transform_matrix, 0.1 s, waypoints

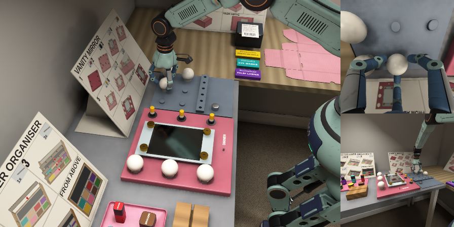R 594 -188 44, 0 -1 -100, 54 84 -1, 53, tips 0 -34 147, 30 17 146, -30 17 147. Base. Camera 407 822 841, 12 -72 -68, -99 -17 1
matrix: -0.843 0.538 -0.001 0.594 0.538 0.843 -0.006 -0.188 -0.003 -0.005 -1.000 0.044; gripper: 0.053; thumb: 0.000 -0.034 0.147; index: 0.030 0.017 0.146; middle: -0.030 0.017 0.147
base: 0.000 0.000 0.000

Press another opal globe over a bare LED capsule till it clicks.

matrix: -0.846 0.533 0.008 0.594 0.533 0.846 0.002 -0.189 -0.006 0.006 -1.000 0.043; gripper: 0.047; thumb: 0.000 -0.031 0.147; index: 0.027 0.016 0.146; middle: -0.027 0.016 0.147
